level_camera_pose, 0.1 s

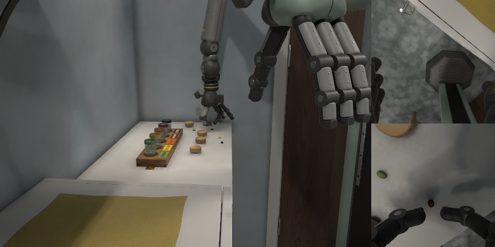R 104 339 1306, 4 100 4, 71 -5 71, 17, tips 0 -18 129, 23 100 132, 0 16 131, -23 102 129. L 129 70 391, 0 100 0, -41 0 91, 126, tips 0 76 145, 23 -74 147, 0 -74 147, -23 -74 147. Base. Camera 360, 0 25 97, 100 2 0
R526585576504600504571495571017t500500500i500500500m500500500r500500500 L532518348500600500459500591126t500500500i500500500m500500500r500500500 B500500500

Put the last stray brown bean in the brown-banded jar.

R526585577504600504570495572017i500503497r500501500 L532517348500600500459500591126
